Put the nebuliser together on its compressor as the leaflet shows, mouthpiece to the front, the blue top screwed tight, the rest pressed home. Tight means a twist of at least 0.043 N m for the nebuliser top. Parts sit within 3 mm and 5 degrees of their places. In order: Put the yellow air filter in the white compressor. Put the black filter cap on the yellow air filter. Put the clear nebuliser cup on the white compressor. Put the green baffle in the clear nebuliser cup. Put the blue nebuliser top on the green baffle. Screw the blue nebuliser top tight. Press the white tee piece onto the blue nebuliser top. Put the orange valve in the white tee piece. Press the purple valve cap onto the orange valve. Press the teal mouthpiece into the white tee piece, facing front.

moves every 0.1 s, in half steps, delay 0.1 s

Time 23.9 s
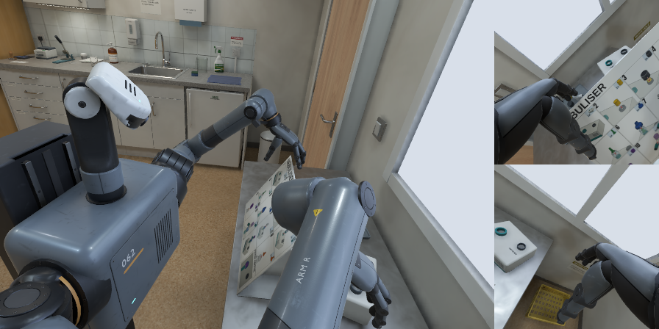C530 R548605326500600501597500476096t517487622i529606624m506607625r482607621e488576252 L539609455500600501403500524096t517513622i529394623m506393625r482393621e450621474

hold
R500496500 L500496500
R500488500e500488500 L500488500e500488500
R500476500e500476500 L500476500e498476499
R498466499e500464500 L498466499e498466499
R498458499e500460500 L498456499e502460501
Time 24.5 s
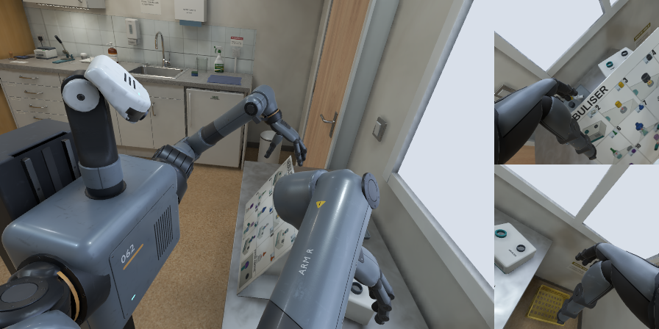C530 R548602326500600501597500476096t517487622i529606624m506607625r482607621e488573252 L539605455500600501403500524096t517513622i529394623m506393625r482393621e450618474

R500448500e499456502 L500448500e506454502
R500452500e499458502 L500454500e504456501
R500460500e500460500 L500460500e500460500
R500462500e500460500 L500460500e500460500
R500462500e500462500 L500462500e498462499
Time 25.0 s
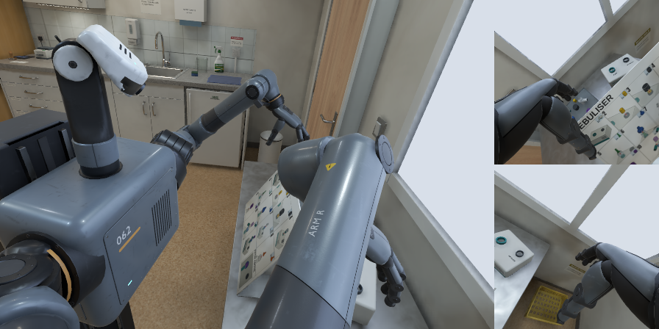C530 R548589326500600501597500476096t517487622i529606624m506607625r482607621e488562252 L539592455500600501403500524096t517513622i529394623m506393625r482393621e451606475

R500462500e500462500 L498462499e498462499
R500460500e500460500 L498460499e500460500
R500462500e500460500 L500462500e500462500
R500460500e500460500 L500462500e500462500
R500460500e500462500 L500460500e500462500
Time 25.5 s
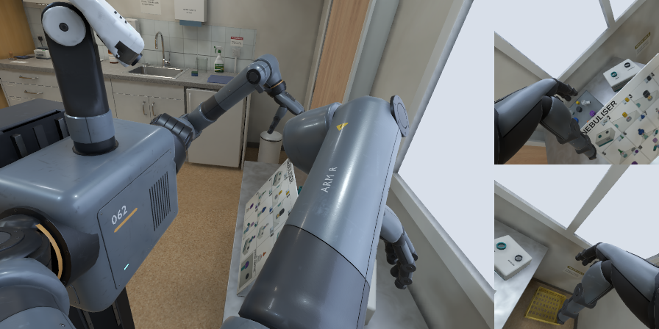C530 R548578326500600501597500476096t517487622i529606624m506607625r482607621e488550252 L539582455500600501403500524096t517513622i529394623m506393625r482393621e451595475

R498460499e500462500 L500460500e500460500
R498462499e500462500 L500462500e500462500
R500464500e500462500 L500464500e498464499
R500462500e500462500 L500462500e500462500
R500462500e500462500 L500462500e500462500
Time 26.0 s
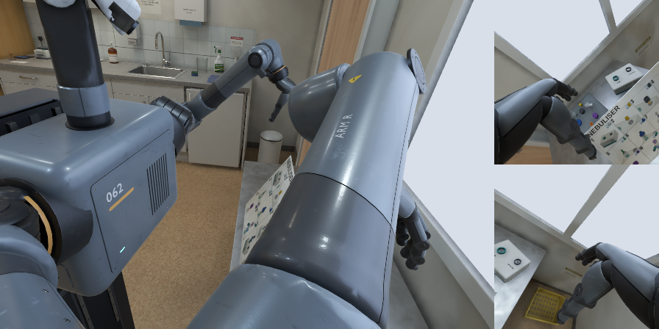C530 R548567326500600501597500476096t517487622i529606624m506607625r482607621e488540252 L539571455500600501403500524096t517513622i529394623m506393625r482393621e451585475

R500464500e500462500 L500464500e498462499
R501470498e501464498 L498470499e494464498
R500480500e499474497 L498480499e494474498
R498492499 L501490498e498488499
hold
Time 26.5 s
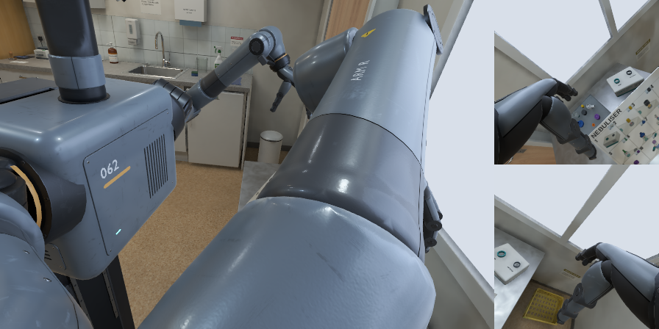C530 R548560326500600501597500476096t517487622i529606623m506607625r482607621e488530252 L539563455500600501403500524096t517513622i529394623m506393625r482393621e450575474

hold
hold
R500498500
hold
B493500500
B479500500
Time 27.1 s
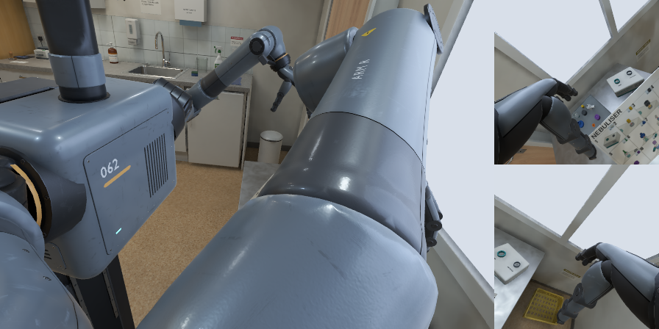C530 R548560326500600501597500476096t517487622i529606624m506607625r482607621e488530252 L539563455500600501403500524096t517513622i529394623m506393625r482393621e450575474

B463500500
B452500500
B446500500
B445500500
B450500500
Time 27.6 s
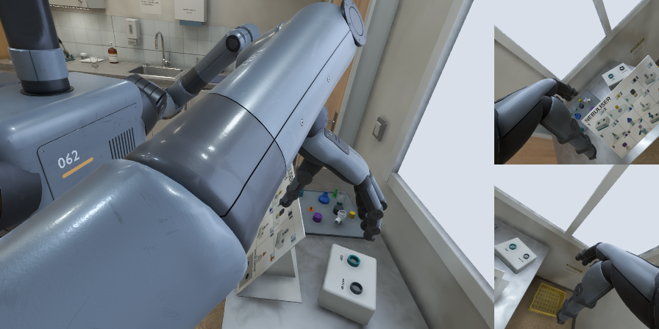C530 R527560331500600501597501476096t517487622i529606623m506607625r482607621e468530257 L519563460500600501403500524096t517513622i529394623m506393625r482393621e430575479

B459500500
B473500500
B488500500
B498500502
B501500507
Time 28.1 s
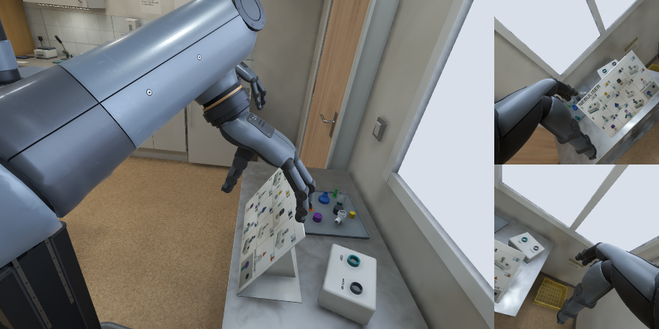C530 R508559336500600500597500476096t517487622i529606623m506607625r482607621e450530261 L499563465501600501403501524096t517513622i529394623m506393625r482393621e411575484

B501500514
B501500520
L491498505 B500500526
R496496505 B499500531
B500500535
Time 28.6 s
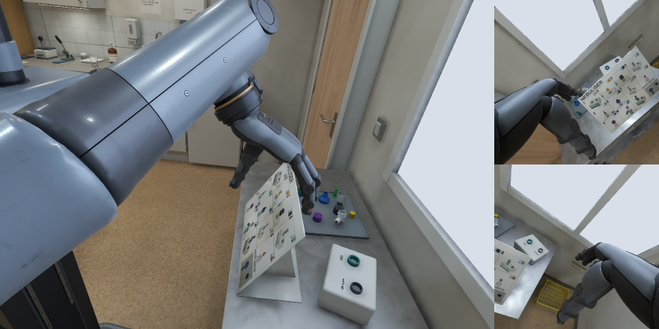C530 R511560343500600501598500481096t517487622i529606623m506607625r482607621e456530265 L495563471500600501402500518096t517513622i529394623m506393625r482393621e405575485

L500500500 B500500539
B500500544
B500500550
B500500554
B500500558
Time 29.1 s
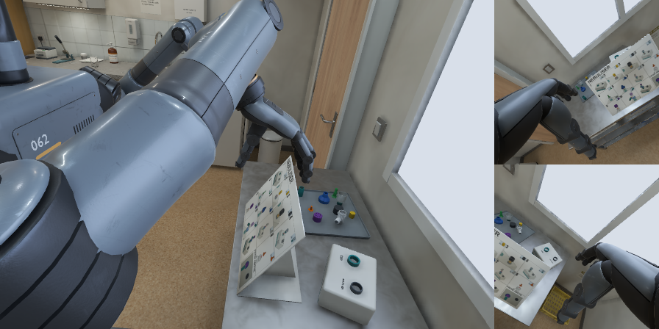C530 R513560363499600501600501497096t517487622i529606623m506607625r482607621e471530277 L477563487500600501400500502096t517513622i529394623m506393625r482393621e386575486

L499500502 B500500562
R500500500 B500500566
L500500500 B500500569
B500500573
B500500576
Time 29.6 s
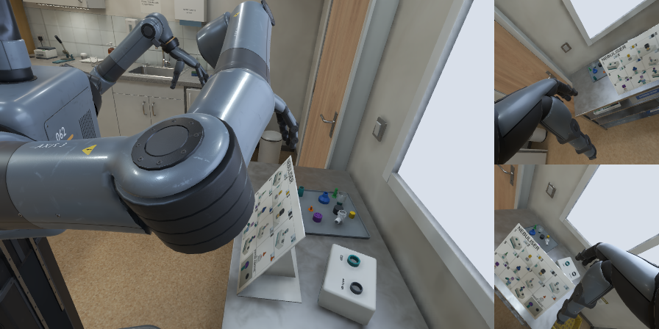C530 R510560393499600500598501521096t517487622i529606623m506607625r482607621e489530300 L445563505500600501402500478096t517513622i529394623m506393625r482393621e357575482

B500500579
R498500501 L497500500 B500500580
B500500582
B500500583
B500500584
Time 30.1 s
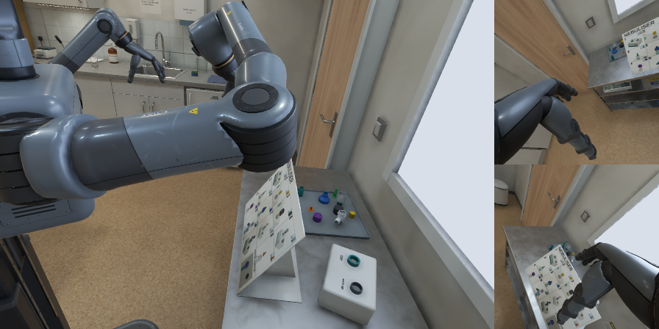C530 R496560429499600500587500549096t517487622i529606623m506607625r482607621e504530333 L400563516500600501413500450096t517513622i529394623m506393625r482393621e323575468

B500500585
B500500586
B500500585
B500500584
L500498498 B500500584
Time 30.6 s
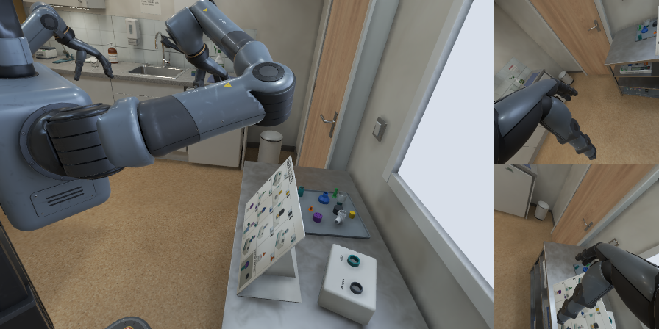C530 R470560460499600500567500575096t517487622i529606623m506607625r482607621e508530373 L351563512500600500434500425096t517513622i529394623m506393625r482393621e294575442

B500500583
B500500581
B500500579
B500500576
B500500574
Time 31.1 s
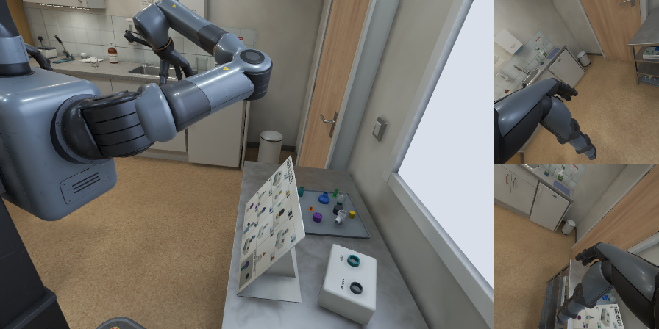C530 R436560481499600500540500592096t517487622i529606623m506607625r482607621e500530409 L308563494499600500460500408096t517513622i529394623m506393625r482393621e275575409

B500500571
B500500568
B500500564
L502500501 B500500560
B500500555
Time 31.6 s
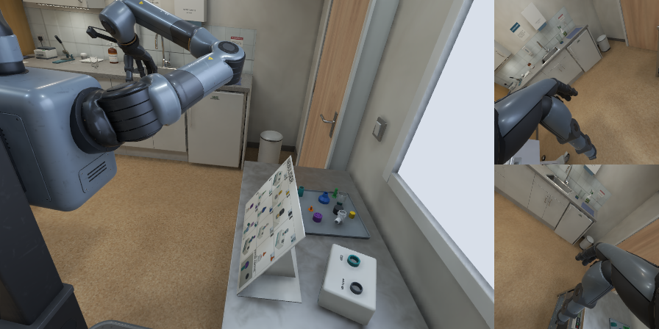C530 R404560490499600500514500599096t517487622i529606623m506607625r482607621e484530438 L276563468499600500486500401096t517513622i529394623m506393625r482393621e267575377

B500500551
B500500546
R503498499 B500500542
B500500537
L502498501 B500500532
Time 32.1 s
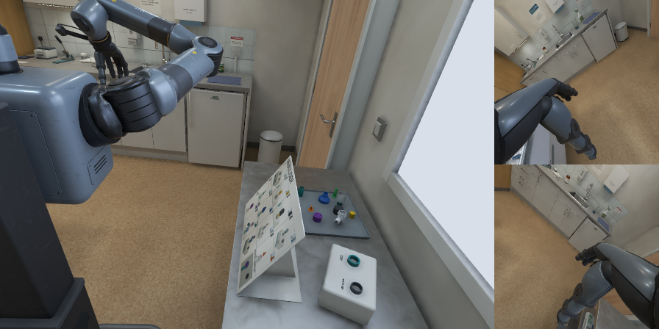C530 R380559491500600500495500600096t517487622i529606623m506607625r482607621e469530455 L259563445499600500505500400096t517513622i529394623m506393625r482393621e267575354

B500500526
B500500521
R503500500 L501500501 B500500515
L503500503 B500500510
R503500500
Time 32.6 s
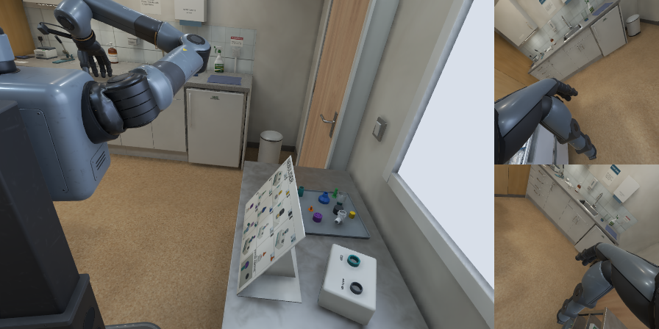C530 R368559489500600500486500599096t517487622i529606623m506607625r482607621e460530462 L252563432499600500515500401096t517513622i529394623m506393625r482393621e268575343

B503500497
B511500488
B521500478
B529499468
R503506514 B537498459
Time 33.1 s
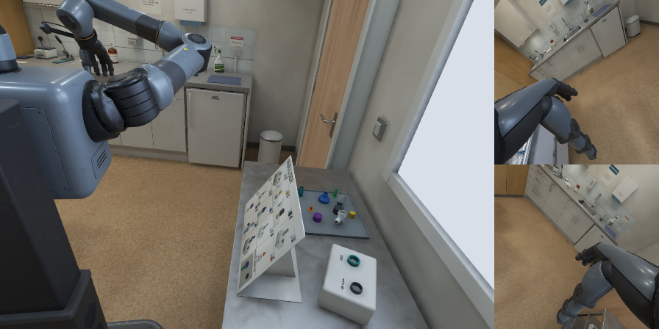C530 R370559492500600500488500599096t517487622i529606623m506607625r482607621e461530465 L253563439499600501512501401096t517513622i529394623m506393625r482393621e267575350

L504502511 B545498453
R505502504 B553497448
B557497443
L502500504 B561496438
B565496435
